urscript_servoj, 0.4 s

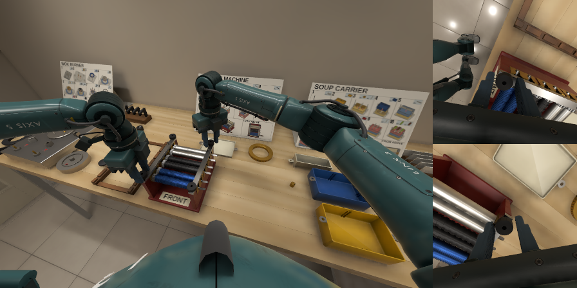R joints 86 4 -80 66 -97 97 28, 520 20 140, -1 0 -100, 55 -84 -1, 34. L joints 106 58 -106 123 -84 84 -29, 374 221 141, 0 0 -100, 100 -5 0, 34. Torso joints 439. Base. Head 0 42. Camera 113 0 494, 74 0 -67, 0 -100 0
servoj([1.4978, 0.0728, -1.4021, 1.1513, -1.6932, 1.6919, 0.4863]) # right
rq_move(177) # right
servoj([1.8520, 1.0065, -1.8444, 2.1505, -1.4619, 1.4633, -0.5019]) # left
rq_move(177) # left
set_torso([0.439])
set_base([0.000, 0.000, 0.0000])
set_head([-0.0006, 0.7330])

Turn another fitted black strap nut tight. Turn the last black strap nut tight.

servoj([1.5140, 0.0750, -1.4291, 1.1479, -1.6621, 1.6739, -0.4426]) # right
servoj([1.8645, 1.0057, -1.8596, 2.1523, -1.4620, 1.4551, 0.4368]) # left
set_base([0.000, 0.000, -0.0001])
